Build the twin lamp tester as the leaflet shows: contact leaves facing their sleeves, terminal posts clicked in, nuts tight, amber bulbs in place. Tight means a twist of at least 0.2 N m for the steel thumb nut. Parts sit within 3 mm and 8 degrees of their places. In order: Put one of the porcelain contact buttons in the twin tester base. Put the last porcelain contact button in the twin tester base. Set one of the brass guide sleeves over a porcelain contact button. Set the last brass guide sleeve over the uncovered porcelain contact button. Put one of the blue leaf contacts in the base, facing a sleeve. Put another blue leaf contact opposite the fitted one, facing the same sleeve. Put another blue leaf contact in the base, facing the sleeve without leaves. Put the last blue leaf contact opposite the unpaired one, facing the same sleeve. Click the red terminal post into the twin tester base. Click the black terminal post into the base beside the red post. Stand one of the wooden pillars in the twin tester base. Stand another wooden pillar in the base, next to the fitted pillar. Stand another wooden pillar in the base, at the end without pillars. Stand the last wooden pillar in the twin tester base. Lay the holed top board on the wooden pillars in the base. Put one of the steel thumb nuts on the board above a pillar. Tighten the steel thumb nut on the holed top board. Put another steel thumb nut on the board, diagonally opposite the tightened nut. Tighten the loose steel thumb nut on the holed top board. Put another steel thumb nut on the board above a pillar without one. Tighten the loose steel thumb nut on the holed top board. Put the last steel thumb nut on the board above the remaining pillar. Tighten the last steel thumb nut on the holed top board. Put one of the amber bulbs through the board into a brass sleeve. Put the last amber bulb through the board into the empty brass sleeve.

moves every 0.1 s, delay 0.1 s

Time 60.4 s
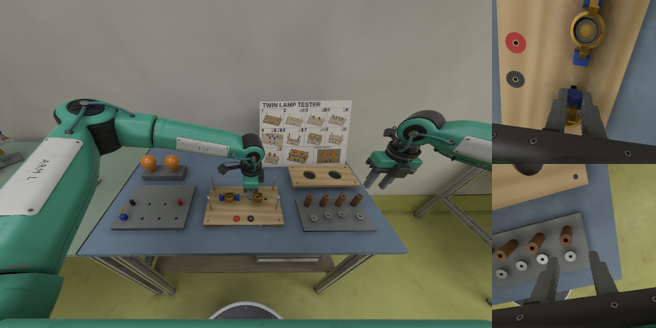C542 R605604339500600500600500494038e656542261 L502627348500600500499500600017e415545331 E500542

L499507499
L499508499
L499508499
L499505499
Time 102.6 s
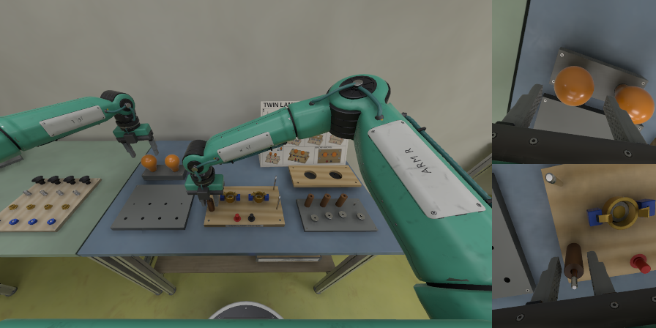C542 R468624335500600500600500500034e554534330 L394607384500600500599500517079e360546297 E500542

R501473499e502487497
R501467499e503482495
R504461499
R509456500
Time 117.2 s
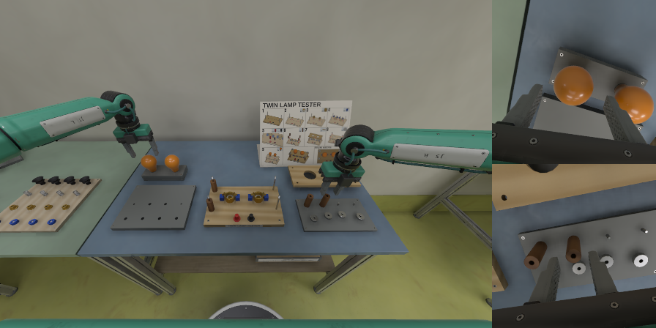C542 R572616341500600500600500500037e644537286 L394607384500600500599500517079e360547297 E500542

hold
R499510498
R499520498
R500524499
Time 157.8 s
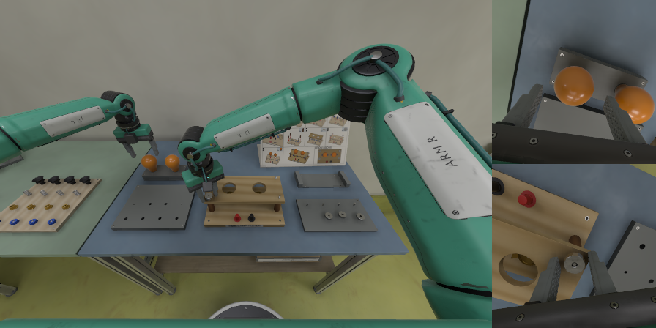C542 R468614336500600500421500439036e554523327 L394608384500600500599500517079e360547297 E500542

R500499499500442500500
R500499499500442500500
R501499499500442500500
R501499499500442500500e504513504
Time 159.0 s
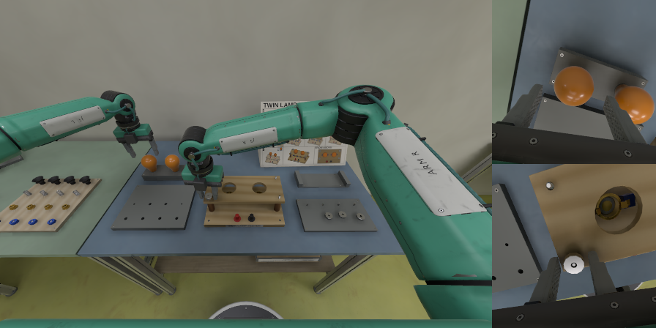C542 R468614336500600500600500502036e559539332 L394607384500600500599500517079e360547297 E500542

R501500499500442500500e500507501
R501499499500442500500
R501498499500446500480
R501499499500464500500
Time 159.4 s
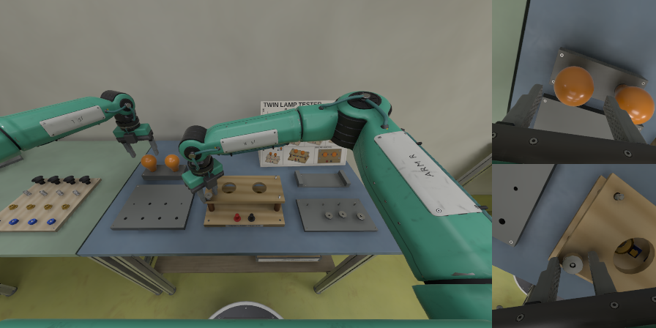C542 R468613336500600500558500582036e560543332 L394607384500600500599500517079e360546297 E500542

R501500499500483500500
hold
hold
hold
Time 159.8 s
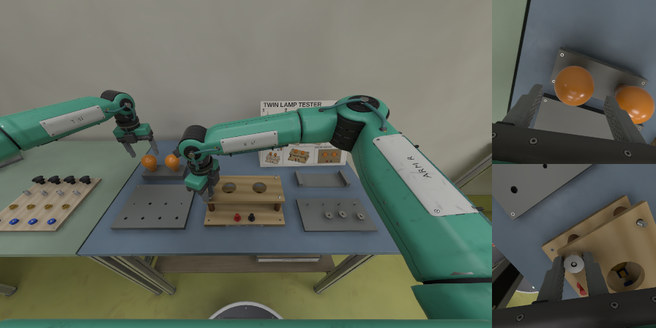C542 R468613336500600500536500593025e560544332 L394607384500600500599500517079e360546297 E500542

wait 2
R502500500501523500500
R502500500501547500500
R502500500500558500500e497492499
R502500500500559500500
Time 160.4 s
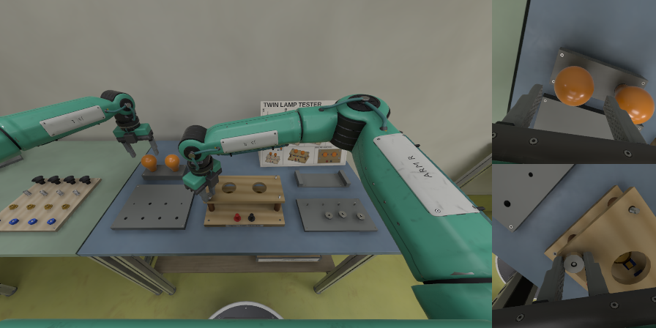C542 R468613336500600500571500571025e560542332 L394607384500600500599500517079e360546297 E500542

R502500500500559500500
R502500500500559499500
R502500500500559499500e496491498
R502500500501560499500
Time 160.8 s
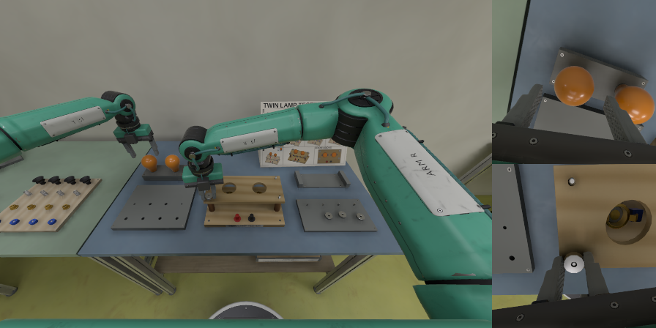C542 R468614336500600500600500506025e559540332 L394608384500600500599500517079e360547297 E500542

R502500500501560500500
R502500500501559500500e496488497
R502500500500559500500
R502500500500559499500
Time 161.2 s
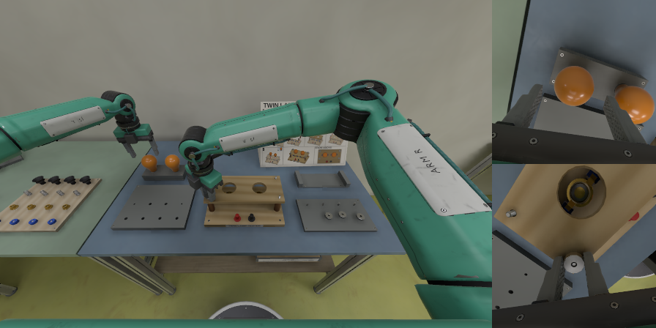C542 R468614336500600500564500423025e558534330 L394607384500600500599500517079e360547297 E500542

R502500500500559499500
R501499500501559499500e493487496
R501499499501560499500
R501499499501560500500e492484494
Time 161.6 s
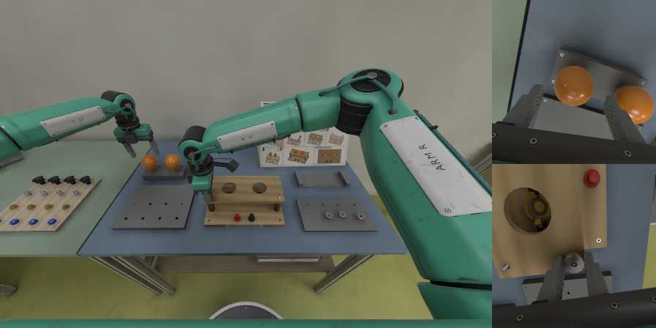C542 R468614336500600500486500401025e556529329 L394607384500600500599500517079e360547297 E500542

R501499500501559500500
R502499500500558500500
R502499499500558499500
R502499499500558499500e489482492
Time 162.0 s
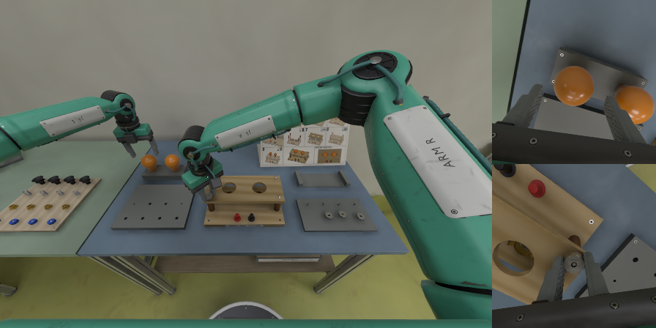C542 R468613336500600500423500437025e554523327 L394607384500600500599500517079e360546297 E500542

R502499499501558499500
R502500499501558499500
R502500499501557499500
R502500499500558499500
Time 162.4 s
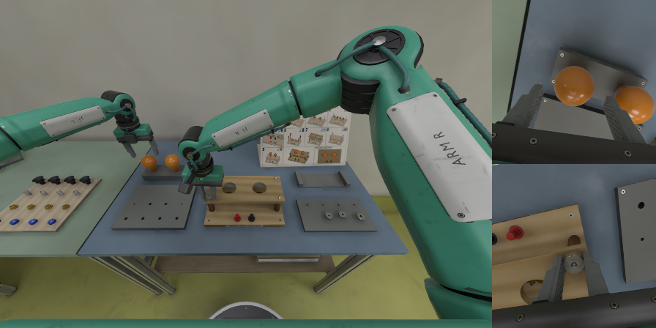C542 R468614336500600500401499515025e550516323 L394607384500600500599500517079e360547297 E500542

R502500499500558499500
R502500499500555499511
R502499499500536499500
R501499499500513500500
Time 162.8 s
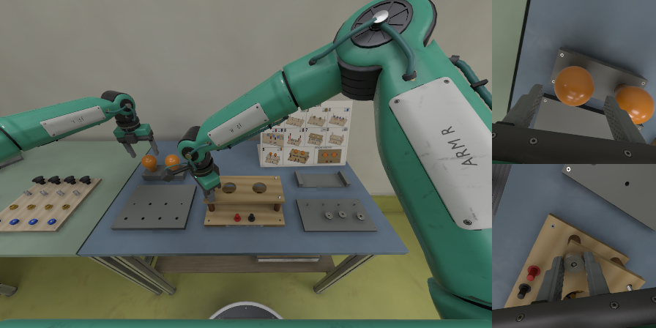C542 R468614336500600500443500582036e545508318 L394607384500600500599500517079e360547297 E500542

R501499499500482500500
R501499499500457500500
R501499499500444500500
R501499499500442500500
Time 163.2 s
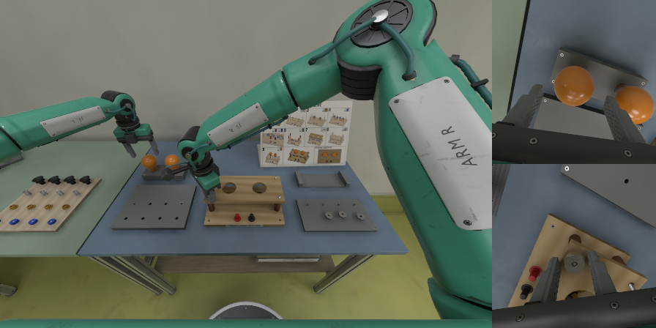C542 R468614336500600500431500572036e546510320 L394607384500600500599500517079e360547297 E500542

R501499499500442501500e510519511
R500499499500442501500
R501499499500442501500
R501499500500442500500
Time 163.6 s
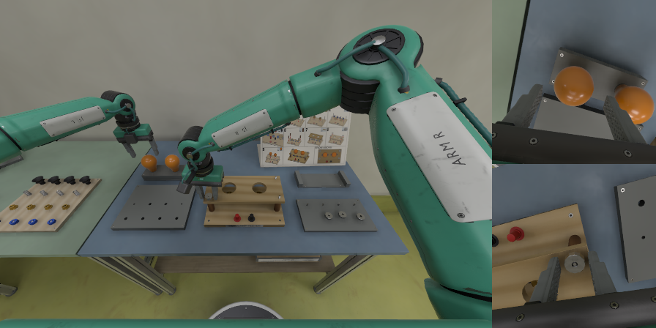C542 R468614336500600500400500497036e551517324 L394607384500600500599500517079e360547297 E500542

R501500500500442500500
R501500499500442501500
R501499499500443501500
R501499499500443500500e504514505
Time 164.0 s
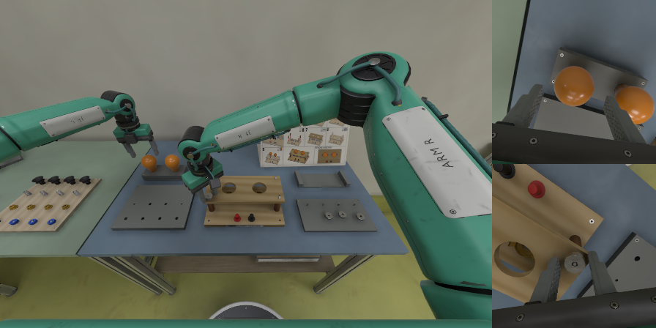C542 R468614336500600500435500424036e555526328 L394607384500600500599500517079e360547297 E500542

R501499499500442500500
R500499499500442500500
R501499499500442501500
R501499499500442501500
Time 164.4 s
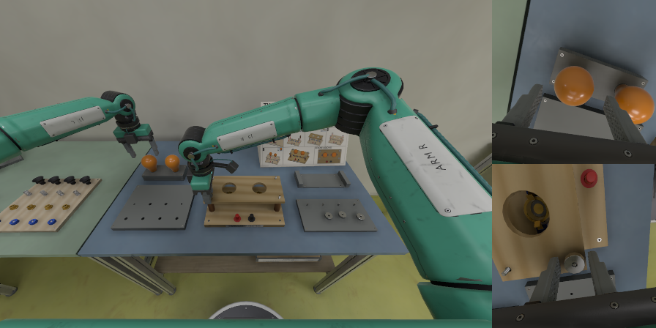C542 R468614336501600500513500401036e557531330 L394608384500600500599500517079e360547297 E500542

R501499499500442500500e502512503
R501499499500442500500
R501499499500442500500
R501500499500442500500
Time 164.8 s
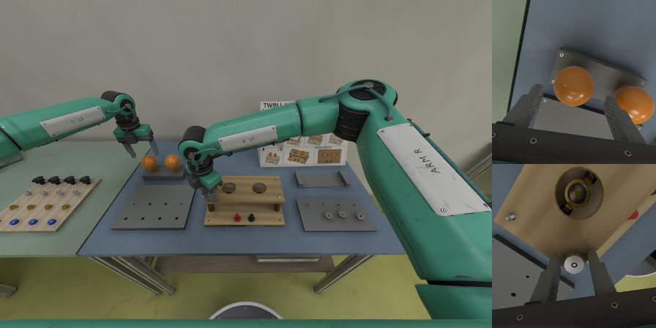C542 R468614336500600500582500443036e558536331 L394608384500600500599500517079e360547297 E500542

R501500499500442500500e500510502
R501499499500443500500
R501498499500443500500
R501499499500442500500
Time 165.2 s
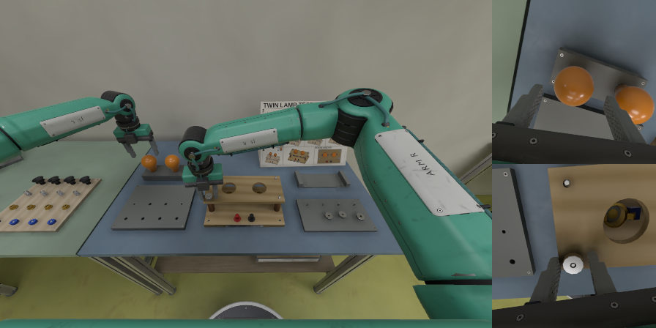C542 R468614336500600500598500522036e559540332 L394608384500600500599500517079e360547297 E500542

R501499499500442500500
R500499499500445500480e500507501
R501500499500463500500
R501499499500487500467
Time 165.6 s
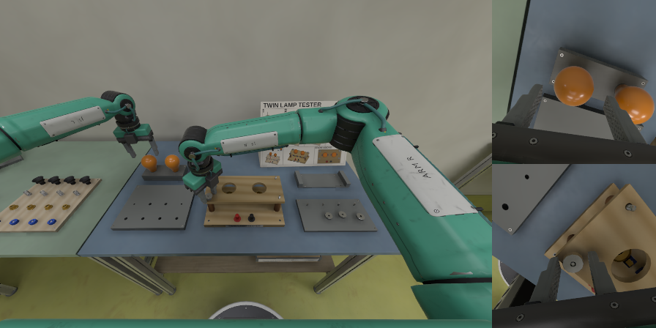C542 R468614336500600500551500586033e560544332 L394608384500600500599500517079e360547297 E500542

R502499500500518500500
R502499500500542500500
R502499500500555500500e498493499
R502499500500558500500
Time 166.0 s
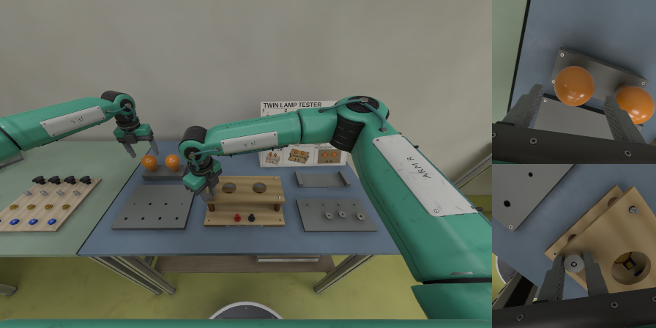C542 R468614336500600500570500572025e560543332 L394608384500600500599500517079e360547297 E500542

R502499500500558500500
R502499500500558500500
R502499500500559500500e496490498
R502499500500559499500
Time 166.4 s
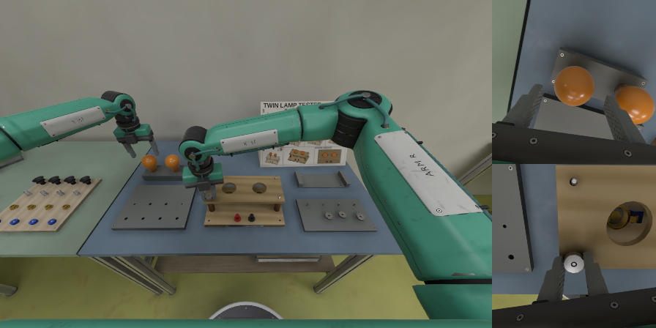C542 R468614336500600500600500498025e559539332 L394608384500600500599500517079e360547297 E500542

R502499500500558499500
R502499500501558499500
R502499500501558499500e495488497
R502499500500558500500
